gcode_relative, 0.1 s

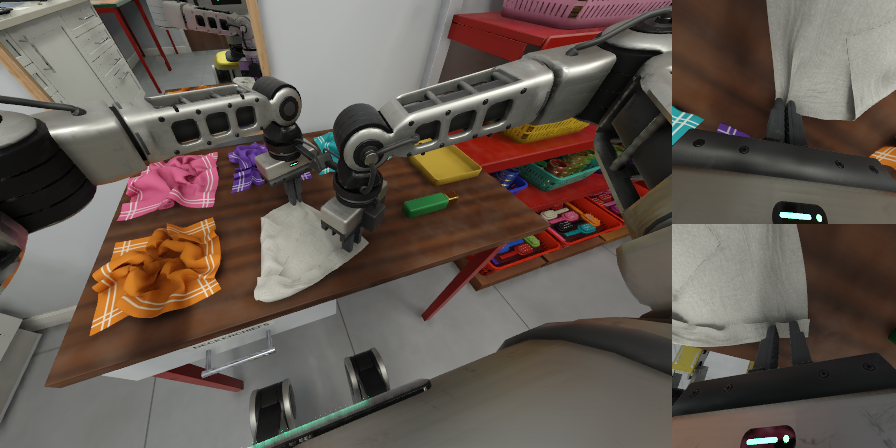R 341 -124 753, 0 0 -100, 54 -84 0, 16. L 499 -44 744, 1 0 -100, -37 93 0, 2. Base. Head -17 50. Camera 113 -23 1100, 61 -19 -77, -30 -96 0

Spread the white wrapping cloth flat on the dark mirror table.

T1 G91 G1 X-1.7 Y2.5 Z0.4 A0.0 B0.0 C0.0 S40.6
T2 G91 G1 X0.0 Y0.0 Z0.0 A0.0 B0.0 C0.0 S0.0
